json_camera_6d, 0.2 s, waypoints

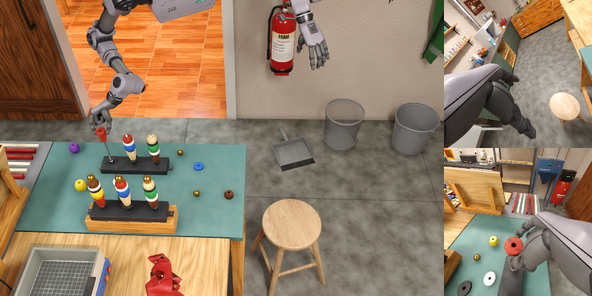R -488 -68 1814, 0 96 29, -96 -8 25, 20, tips 15 22 124, 22 69 125, 5 44 63, -12 43 56, -28 40 51. L 327 -346 1727, 5 68 73, -44 -65 62, 96, tips 15 12 123, 26 -105 124, 5 -106 125, -16 -106 122, -40 -102 103. Base. Camera 1482, -5 -68 -73
{"right": {"position": [-0.488, -0.068, 1.814], "rotation": [-0.265, 0.284, -0.922, -0.964, -0.078, 0.253], "gripper": 0.020, "thumb": [0.015, 0.022, 0.124], "index": [0.022, 0.069, 0.125], "middle": [0.005, 0.044, 0.063], "ring": [-0.012, 0.043, 0.056], "little": [-0.028, 0.040, 0.051]}, "left": {"position": [0.327, -0.346, 1.727], "rotation": [-0.897, 0.351, -0.269, -0.440, -0.646, 0.623], "gripper": 0.096, "thumb": [0.015, 0.012, 0.123], "index": [0.026, -0.105, 0.124], "middle": [0.005, -0.106, 0.125], "ring": [-0.016, -0.106, 0.122], "little": [-0.040, -0.102, 0.103]}, "base": [0.000, 0.000, 0.000]}

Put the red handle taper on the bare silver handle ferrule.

{"right": {"position": [-0.486, -0.043, 1.840], "rotation": [-0.265, 0.276, -0.924, -0.964, -0.076, 0.253], "gripper": 0.005, "thumb": [0.017, 0.036, 0.121], "index": [0.021, 0.055, 0.121], "middle": [0.005, 0.045, 0.063], "ring": [-0.012, 0.043, 0.056], "little": [-0.027, 0.040, 0.051]}, "left": {"position": [0.328, -0.346, 1.727], "rotation": [-0.897, 0.351, -0.269, -0.440, -0.646, 0.623], "gripper": 0.096, "thumb": [0.015, 0.012, 0.123], "index": [0.026, -0.105, 0.124], "middle": [0.005, -0.106, 0.125], "ring": [-0.016, -0.106, 0.122], "little": [-0.040, -0.102, 0.103]}, "base": [0.000, 0.000, 0.000]}
